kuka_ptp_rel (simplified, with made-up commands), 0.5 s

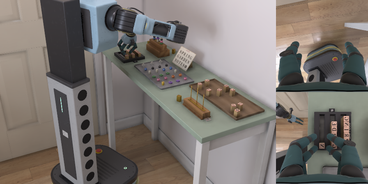R joints 69 28 -90 120 57 -64 115, 357 67 889, 16 45 -88, 94 -34 0, 24, tips 19 -20 131, 19 20 131, -19 19 131, -19 -20 131. L joints 15 48 -102 63 -155 14 44, 145 378 464, 0 0 -100, 87 -49 0, 112, tips 19 66 131, 19 -66 131, -19 -66 131, -19 66 131. Torso joints 695. Base. Camera -977 -1303 1626, 64 61 -47, 69 -73 -1

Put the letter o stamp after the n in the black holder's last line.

R: PTP_REL {A1 3.58, A2 22.61, A3 4.09, A4 0.56, A5 36.51, A6 -3.93, A7 -66.74}
R: GRIP(23.7)
L: PTP_REL {A1 0.06, A2 0.03, A3 -0.09, A4 0.00, A5 0.11, A6 -0.06, A7 -0.06}
